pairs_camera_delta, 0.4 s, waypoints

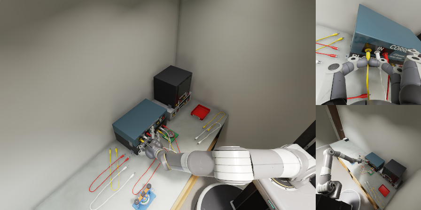R -89 249 1047, -53 -14 84, 64 -72 28, 0, tips 0 -14 157, 30 111 168, 0 10 160, -30 109 169. Base. Camera 1017, -1 -75 -67

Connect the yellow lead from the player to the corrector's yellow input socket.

position x=-15 y=-8 z=+10 rotation rx=+0.2 ry=-0.1 rz=+0.2 grip=-1 thumb thumb_x=+0 thumb_y=+9 thumb_z=-5 index index_x=+0 index_y=+4 index_z=-3 middle middle_x=+0 middle_y=-17 middle_z=-9 ring ring_x=+0 ring_y=+0 ring_z=-1 | base forward=+0 left=+0 turn_left=+0.0
